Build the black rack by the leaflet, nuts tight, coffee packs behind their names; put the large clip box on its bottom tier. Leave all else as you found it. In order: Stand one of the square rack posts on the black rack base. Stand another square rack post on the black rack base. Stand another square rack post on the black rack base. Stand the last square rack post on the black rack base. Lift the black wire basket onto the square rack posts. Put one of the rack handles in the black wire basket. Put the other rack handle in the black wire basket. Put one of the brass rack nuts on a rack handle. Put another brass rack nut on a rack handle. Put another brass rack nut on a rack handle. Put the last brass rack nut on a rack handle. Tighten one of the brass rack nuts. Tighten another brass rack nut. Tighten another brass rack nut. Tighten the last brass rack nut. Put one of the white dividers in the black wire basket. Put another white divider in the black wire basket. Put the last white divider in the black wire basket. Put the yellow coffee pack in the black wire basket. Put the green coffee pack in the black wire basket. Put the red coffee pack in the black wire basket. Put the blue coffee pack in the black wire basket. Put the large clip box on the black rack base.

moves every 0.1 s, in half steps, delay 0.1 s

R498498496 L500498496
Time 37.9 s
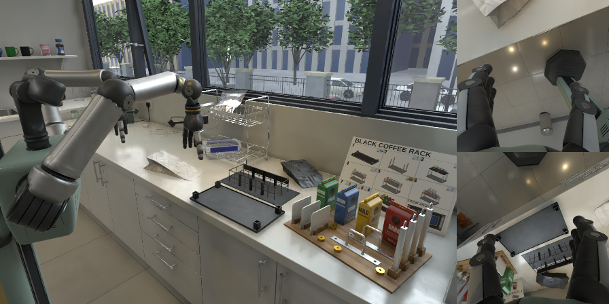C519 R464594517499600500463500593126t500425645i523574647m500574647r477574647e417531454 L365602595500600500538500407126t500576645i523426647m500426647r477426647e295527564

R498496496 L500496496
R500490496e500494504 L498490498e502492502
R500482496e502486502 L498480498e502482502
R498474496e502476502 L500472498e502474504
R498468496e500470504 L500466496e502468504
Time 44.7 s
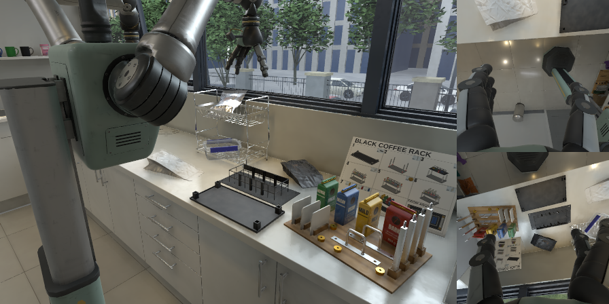C519 R519520516499600500438500579126t500424645i523602629m500574647r477602629e492457443 L403528563500600500562500422126t500576645i523426647m500426647r477426647e344453513

B533457526
B530461524
B526466521
B521472517
B516478513
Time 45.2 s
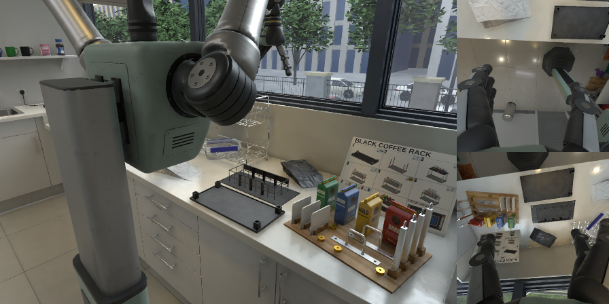C519 R538520519499600500431500572126t500424645i523602629m500574647r477602629e517457444 L418527555500600500569500428126t500576645i523426647m500426647r477426647e363453499

B511485509
B506491505
hold
hold
hold
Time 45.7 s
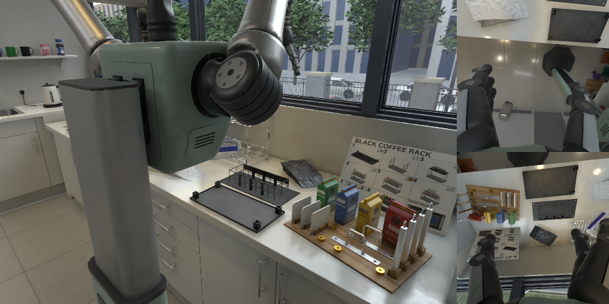C519 R544520520499600500429500570126t500424645i523602629m500574647r477602629e526457444 L422527552500600500571500430126t500576645i523426647m500426647r477426647e370454495

hold
hold
hold
hold
hold
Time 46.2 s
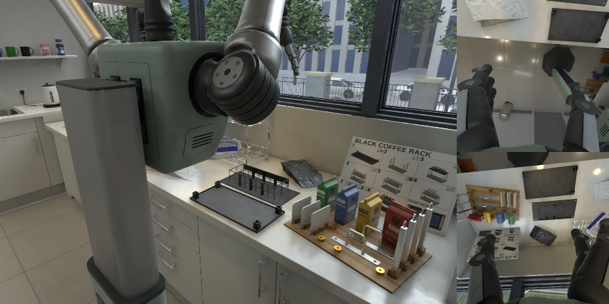C519 R544520520499600500429500570126t500424645i523602629m500574647r477602629e526457444 L422528552500600500571500430126t500576645i523426647m500426647r477426647e370453496

hold
hold
R514514480t500503500m500497500
R530528464500502500500t500507500m500494500e555490466
R545540451t500509500m500491500e567484448
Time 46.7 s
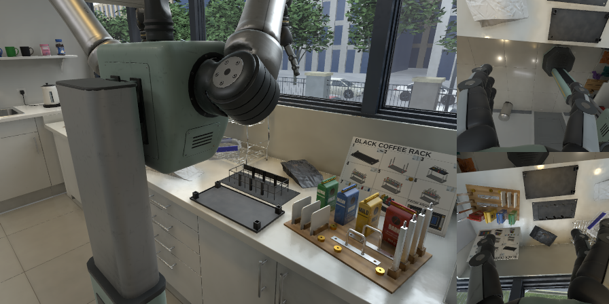C519 R543520520500600500429500570126t500425645i523602629m500574647r477602629e528457443 L422528552500600500571500430126t500576645i523426647m500426647r477426647e370453496

R550548442500502500500t500511500m500490500e570492446
R549552438502504500500t500510500m500489500e575504447
R548552440502504500500t500508500m500489500e571512452
R548552440500504500500t500506499m500489499
R548552442t500505499m500489499
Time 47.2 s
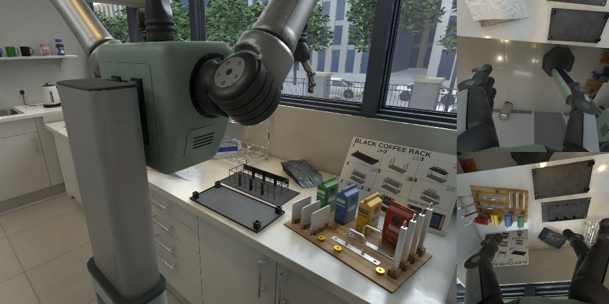C519 R558534505500600500431500572101t500439646i523602629m500558647r477602629e548455427 L422527552500600500571500430126t500576645i523426647m500426647r477426647e370454495

R550554440500502500500t500506500m500489500
R552550440500504500500t500507500m500489500
R551550438500504500500t500509500m500489501
R550552440t500509500m500488500
R552554440500502500500t500509500m500488500
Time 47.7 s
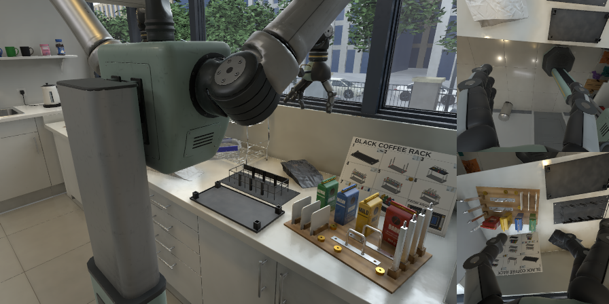C519 R571549490500600500433500574077t500447645i523602629m500542647r477602629e564461415 L422528552500600500571500430126t500576645i523426647m500426647r477426647e370453496

R550552440500504500500t500509500m500488500e546536459
R550552440500504500500t500509500m500489500e548542458
R552552440500504500500t500509500m500495500
R552552440t500509500m500496500
R550552440500502498500t500510500m500498500e532540458
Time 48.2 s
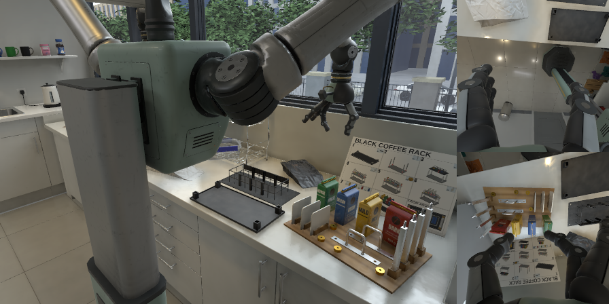C519 R586564474499600500435500576050t500459645i523602629m500526647r477602629e576470402 L422527552500600500571500430126t500576645i523426647m500426647r477426647e370453496

R550550440500504498500t500511500e530542458
R550552440t500503499m500495499e531550456
R550552442500502500500t500512497i500497503m500481494r500497503e528550459
R550552442500504500500t500503500i500501500m500501500r500501500
R550554440t500505500m500504501e520548460
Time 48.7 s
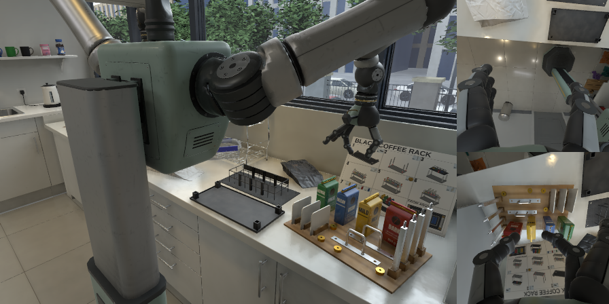C519 R600579459500600500437500578033t500469645i523602629m500520646r477602629e585482390 L422527552500600500571500430126t500576645i523426647m500426647r477426647e370453496

R548550442500502498500i500501499r500501499e518548462
R550552440500504498500e516550462
R550552442e512546464
R550554442500502500500i500502498m500501500r500502498e509542469
R548550444500504500500i500503497r500503497e509550471
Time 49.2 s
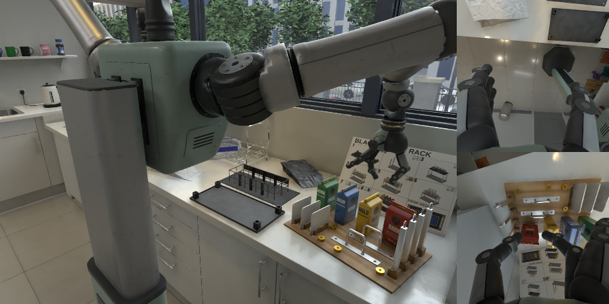C519 R614594443500600500440500580031t500474645i523601631m500523646r477601631e589495378 L422527552500600500571500430126t500576645i523426647m500426647r477426647e370453496

R548550442e507546473
R546550445500502498500e504538477
R536538458500502498500e502532484
R525528467
R512514483
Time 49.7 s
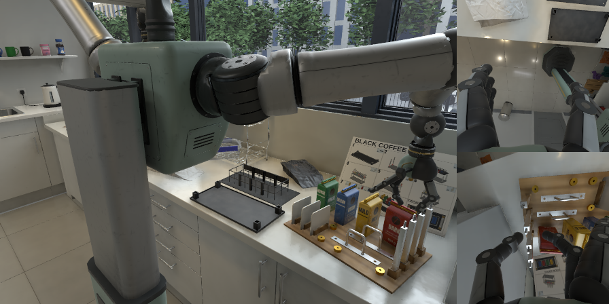C519 R627607429500600500442500581032t500474645i523601631m500524646r477601631e590507371 L422527552500600500571500430126t500576645i523426647m500426647r477426647e370453496

hold
hold
hold
hold
hold
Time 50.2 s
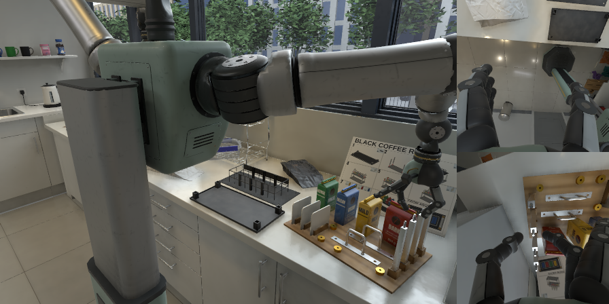C519 R629609427500600500442500582032t500474645i523601631m500524646r477601631e591508371 L422527552500600500571500430126t500576645i523426647m500426647r477426647e370453496

hold
R498496498
hold
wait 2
R500516504502502500500
R505536508504504500500
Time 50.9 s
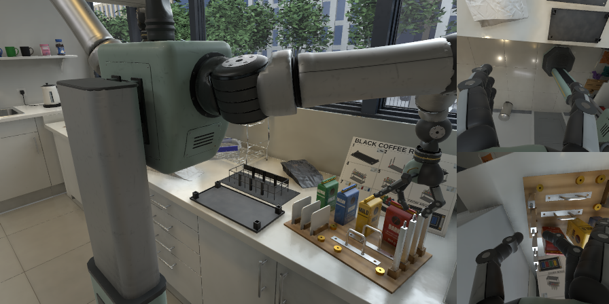C519 R629609427500600500442500582032t500474645i523601631m500524646r477601631e590508371 L422527552500600500571500430126t500576645i523426647m500426647r477426647e370453496

R505548506
R502550504e505534511
R500544500e503532512
R498530498e501522510
R498514498
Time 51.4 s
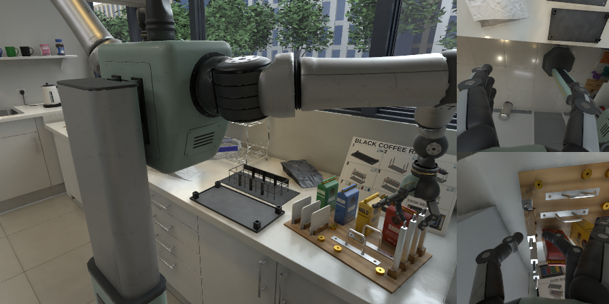C519 R630621428500600501444499583032t500474645i523601631m500524646r477601631e592515374 L422527552500600500571500430126t500576645i523426647m500426647r477426647e370453496

hold
hold
Rt500501500i500502498m500499500r500502498
Rt500504500m500495500
hold
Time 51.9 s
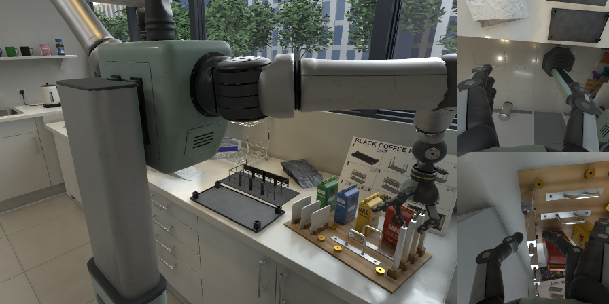C519 R630623428500600501444499583031t500475645i523600631m500523646r477600631e592516374 L422527552500600500571500430126t500576645i523426647m500426647r477426647e370453496

Rt500504500m500495500
Rt500504500m500495500
Rt500504500m500495500
Rt500504500m500495500
Rt500504500m500495500
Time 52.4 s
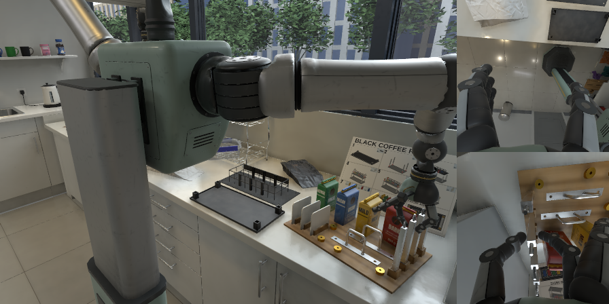C519 R630623428500600501444499583018t500480645i523600632m500516647r477600632e592516374 L422527552500600500571500430126t500576645i523426647m500426647r477426647e370453496

Rt500504500m500495500
Rt500504500m500495500
Rt500499500m500499500
Rt500504499i500502498m500493497r500502498
Rt500509496i500499501m500486493r500499501
Rt500513495i500495504m500481491r500495504
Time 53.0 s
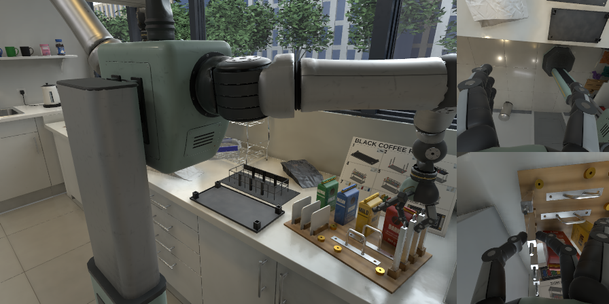C519 R630623428500600501444499583012t500483645i523600632m500512647r477600632e592516374 L422527552500600500571500430126t500576645i523426647m500426647r477426647e370453496

R498494498i500493505m500483492r500493505
R498478498i500493505m500482492r500493505
R498462500i500493505r500493505
R498456498i500493504r500493504
R498460498i500493504r500493504
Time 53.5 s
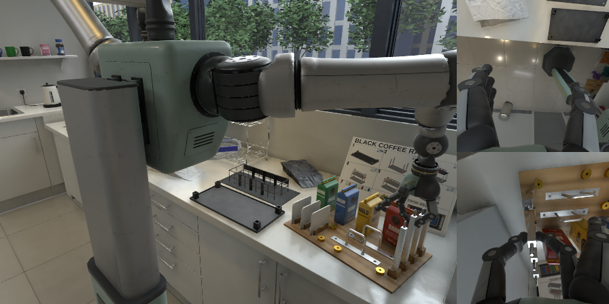C519 R630618428500600502444499583009t500484644i523591639m500510646r477591639e591514373 L422527552500600500571500430126t500576645i523426647m500426647r477426647e370453496

R498476498
Ri500495503r500495503
Ri500495503r500495503
hold
R498494500
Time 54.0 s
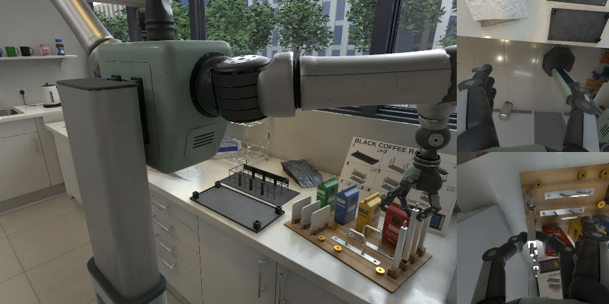C519 R630614428500600501444499583009t500484644i523582644m500510646r477582644e591512371 L422527552500600500571500430126t500576645i523426647m500426647r477426647e370453496

R498476500
R494454501
R487438510
R476436521e496468504
R460450537500496500500
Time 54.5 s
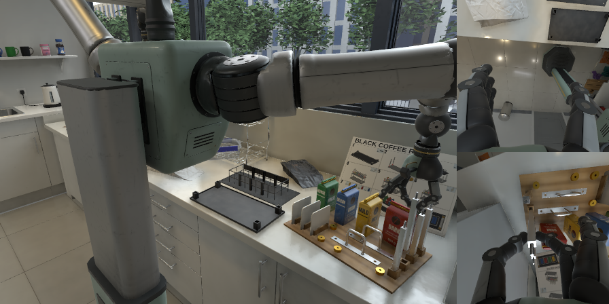C519 R628604430501600502444499583009t500484644i523580645m500510646r477580644e591509370 L422527552500600500571500430126t500576645i523426647m500426647r477426647e370453496

R443464553
R433476566500494500500
R427486570500494500500
R424490573500494500500e502478556
R423490571500494502500e499468563
